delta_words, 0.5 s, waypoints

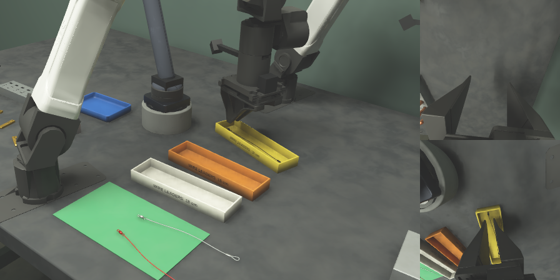R 68 384 798, 1 100 1, 80 -1 60, 15. L 425 297 744, -4 100 -3, 73 5 69, 75. Camera 421, 3 48 88, 100 -6 0

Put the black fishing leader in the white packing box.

R left 2 down 22 near 1 tipleft 1
